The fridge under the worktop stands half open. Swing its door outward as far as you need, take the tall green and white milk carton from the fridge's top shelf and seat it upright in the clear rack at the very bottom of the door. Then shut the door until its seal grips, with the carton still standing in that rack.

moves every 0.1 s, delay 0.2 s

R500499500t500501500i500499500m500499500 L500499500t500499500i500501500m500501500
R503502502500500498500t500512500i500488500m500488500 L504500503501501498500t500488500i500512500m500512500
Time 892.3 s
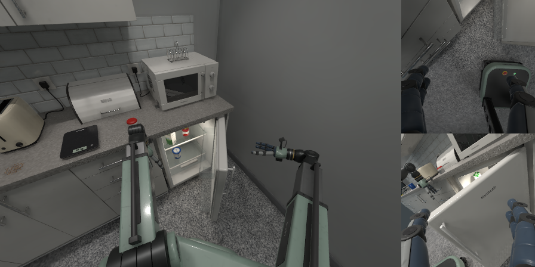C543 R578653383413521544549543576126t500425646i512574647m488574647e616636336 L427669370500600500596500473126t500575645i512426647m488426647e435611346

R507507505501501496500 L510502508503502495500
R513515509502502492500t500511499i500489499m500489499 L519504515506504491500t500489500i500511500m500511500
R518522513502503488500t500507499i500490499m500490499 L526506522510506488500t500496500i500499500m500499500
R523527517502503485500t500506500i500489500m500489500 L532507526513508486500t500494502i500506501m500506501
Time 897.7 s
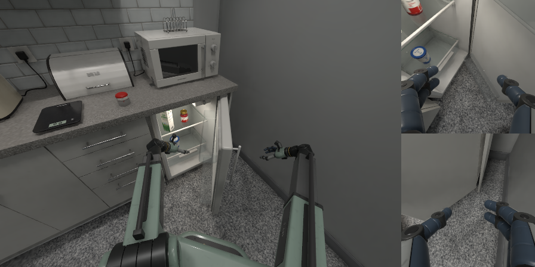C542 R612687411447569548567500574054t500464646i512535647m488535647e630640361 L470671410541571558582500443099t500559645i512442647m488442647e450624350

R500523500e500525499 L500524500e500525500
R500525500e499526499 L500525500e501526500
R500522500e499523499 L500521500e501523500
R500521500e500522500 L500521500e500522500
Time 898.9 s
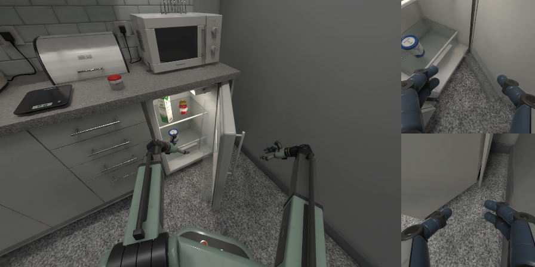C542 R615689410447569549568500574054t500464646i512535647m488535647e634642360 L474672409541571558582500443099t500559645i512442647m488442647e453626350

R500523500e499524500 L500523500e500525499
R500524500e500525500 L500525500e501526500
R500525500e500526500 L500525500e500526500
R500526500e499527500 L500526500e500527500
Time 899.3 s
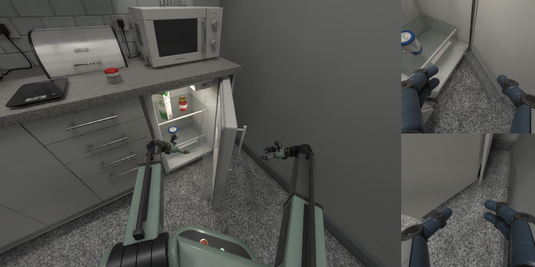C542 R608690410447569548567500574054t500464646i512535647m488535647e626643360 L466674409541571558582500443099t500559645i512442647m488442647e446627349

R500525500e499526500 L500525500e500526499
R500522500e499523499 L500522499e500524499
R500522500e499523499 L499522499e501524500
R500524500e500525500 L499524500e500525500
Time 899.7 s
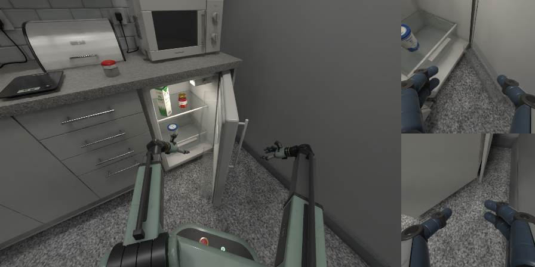C542 R606691413446569547566500575054t500464646i512535647m488535647e625643364 L464674410540571559583500444099t500559645i512442647m488442647e445628350

R500524500e499525499 L499524500e500526500
R500523500e500524500 L500523500e500524500
R500520500e500522499 L500520500e500522500
R500516500e499518499 L500516500e501519500
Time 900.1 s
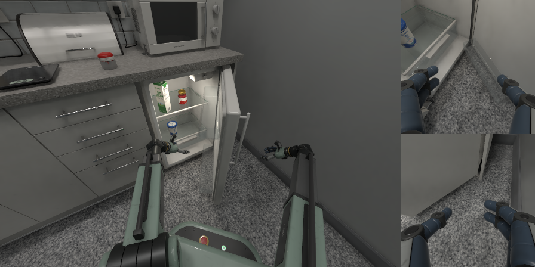C542 R611689411447569548567500574054t500464646i512535647m488535647e630642361 L469673410541571558582500443099t500559645i512442647m488442647e449627350

R500511500 L500511500
R500506500e499508499 L500507500e500509500
hold
hold
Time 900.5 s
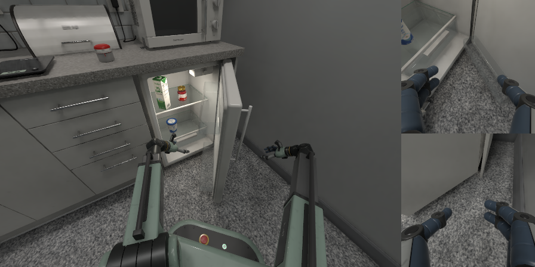C542 R609689410447569549567500574054t500464646i512535647m488535647e628642360 L467673409541571558582500443099t500559645i512442647m488442647e447627350

R500500500
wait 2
L511500499
L524500499
L540500498
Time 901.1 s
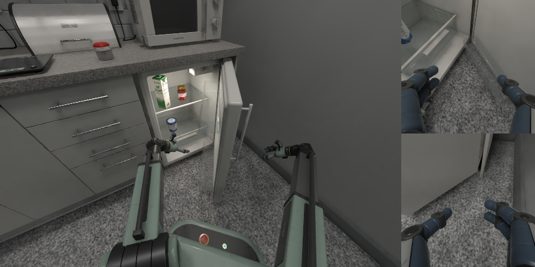C542 R608692412446569548566500575054t500464646i512535647m488535647e627645363 L466676409540571559583500444100t500559645i512442647m488442647e447630349

L552500497
L561501496
L566501496501500501500
L564501496
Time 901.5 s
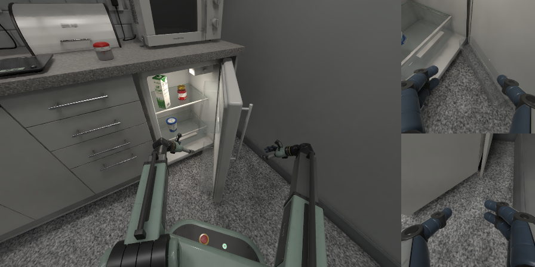C542 R608692412446569548566500575054t500464646i512535647m488535647e627645363 L476676409540571559583500444100t500559645i512442647m488442647e455630348

L559500496
L550500495
L544500494500500499500
L543500492
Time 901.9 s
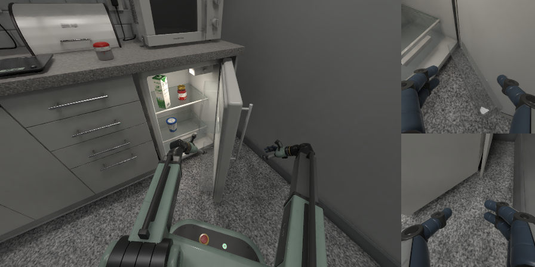C542 R608692412446569548566500575054t500464646i512535647m488535647e627646363 L496677408539571559583501444100t500559645i512442647m488442647e471630347

L546500490
L551499490
L557499490t500505500
L559499492t500507500
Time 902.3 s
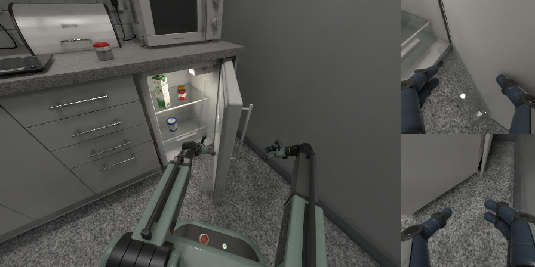C542 R608692412446569548566500575054t500464646i512535647m488535647e627646363 L511677406539571559583501445095t500554646i512442647m488442647e482631346

L559499494t500507499
L559499497t500506499
L558499500t500505499
L555499503
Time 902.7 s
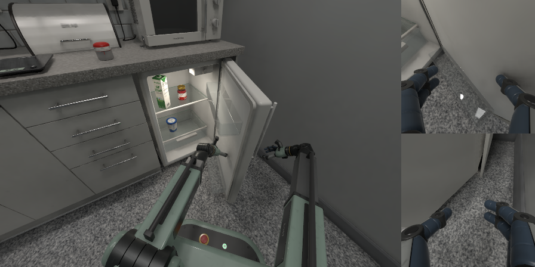C541 R608693412446569548566500575054t500464646i512535647m488535647e627646363 L529677404539571559583500445098t500557646i512442647m488442647e496631344

L551499505t500504499
L541499506
L531499505
L518499503t500500501
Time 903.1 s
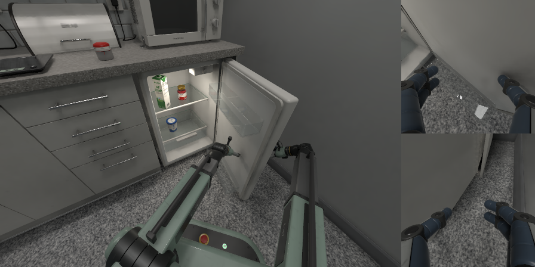C541 R608693412446569548566500575054t500464646i512535647m488535647e627646363 L547677404539571559583500445101t500560645i512442647m488442647e511631347

Lt500498501
Lt500497501
hold
L500500500t500498500
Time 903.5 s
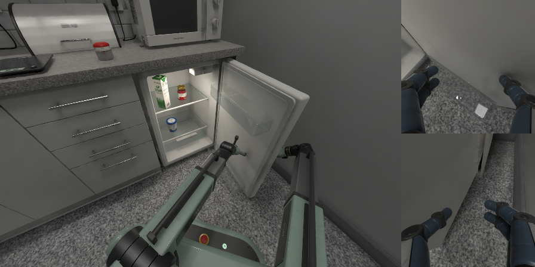C542 R608693412446569548566500575054t500464646i512535647m488535647e627646363 L555677406539571559583500445103t500562645i512442647m488442647e518631349

Lt500499500
hold
L498499500t500503500i500497500m500497500
L488497497500499500500
L476495496501498500500
L463487502502496499500
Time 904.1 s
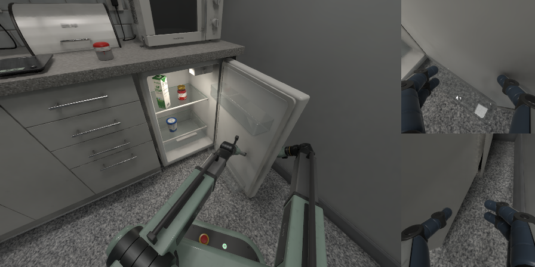C542 R608693412446569548566500575054t500464646i512535647m488535647e627646363 L555677406539571559583500444101t500559646i512442647m488442647e518631349

L453480511503493498500
L448472520505490497500
L445469525505488497500
L445467528506488497500
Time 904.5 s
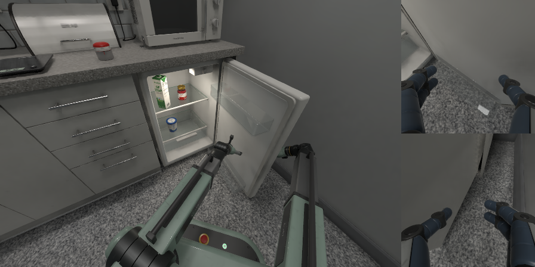C541 R608693412446569548566500575054t500464646i512535647m488535647e627646363 L545674406538569562585500448105t500562646i512440647m488440647e511629347

L444466529506487497500
L444466529507487498500
L444466529507487498500
L445466529507488498500
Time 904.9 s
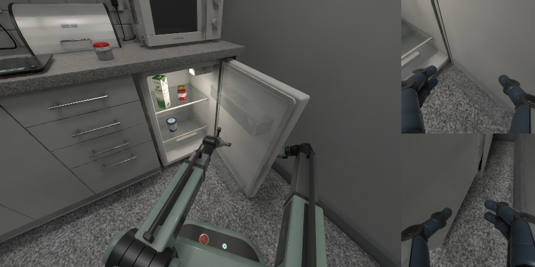C541 R608693412446569548566500575054t500464646i512535647m488535647e627646363 L527664414531564570591500459105t500562646i512440647m488440647e499624349

L445466529507488498500
L445466529506487498500
L445466529507487498500
L445466529507487499500
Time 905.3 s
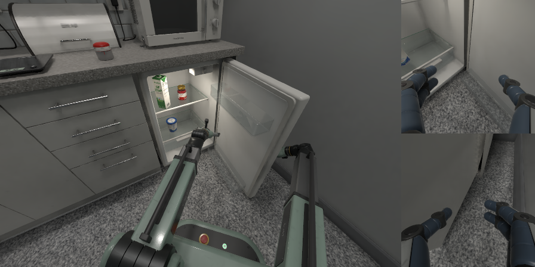C542 R608693412446569548566500575054t500464646i512535647m488535647e627646363 L509653424523558578596500472105t500562646i512440647m488440647e489618352

L445466529507487499500
L444466529507487500500
L444466529507487499500
L445466529507488500500
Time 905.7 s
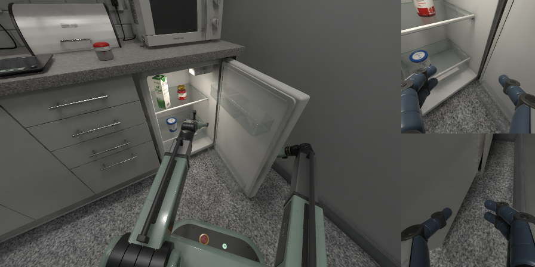C542 R608693412446569548566500575054t500464646i512535647m488535647e627646363 L491642433512552585599500486105t500562646i512440647m488440647e480612357

L445466529507488500500
L445466529507488500500
L444467529507487500500
L444466529507487501500
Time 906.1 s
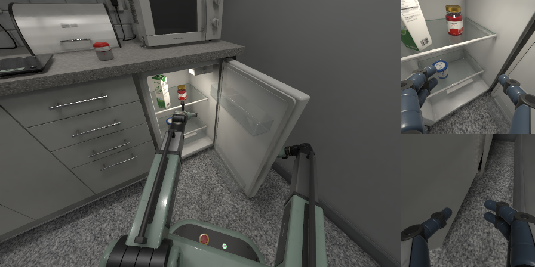C542 R608693412446569548566500575054t500464646i512535647m488535647e627646363 L473631443501545589600500499105t500562646i512440647m488440647e471607363

L445467529507487501500
L447470531506489501500
L451474532506490501500
L460482532
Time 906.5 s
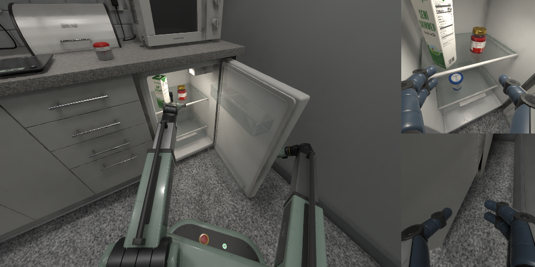C542 R608693412446569548566500575054t500464646i512535647m488535647e627646363 L454620452488539591599500513105t500562646i512440647m488440647e462601372

L470490530
L482495521
hold
hold
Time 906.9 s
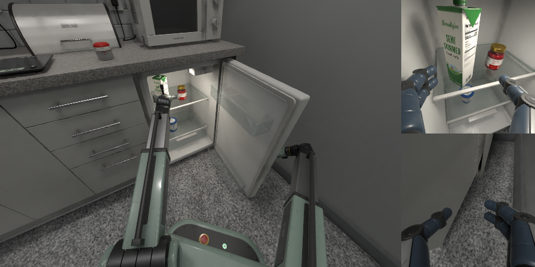C542 R608693412446569548566500575054t500464646i512535647m488535647e627646363 L440614462480534592598500522105t500562646i512440647m488440647e455597382

hold
hold
L496500509
L491500519
L485500530
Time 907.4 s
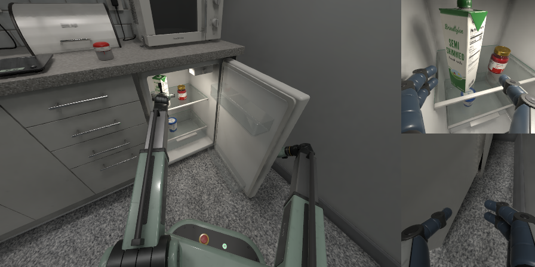C542 R608693412446569548566500575054t500464646i512535647m488535647e627646363 L438613465479534592598500522105t500562646i512440647m488440647e453597384

L482499536
L482499538
L484498537
L489499532
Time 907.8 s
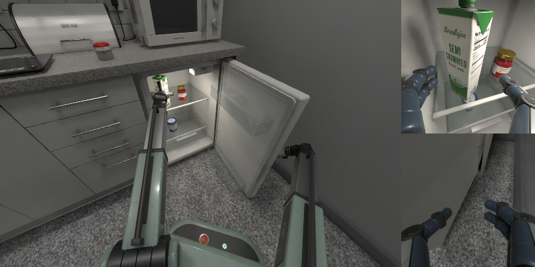C542 R608693412446569548566500575054t500464646i512535647m488535647e627646363 L434614473479534592598500522105t500562646i512440647m488440647e450597392

L492499526
L496499516
hold
hold
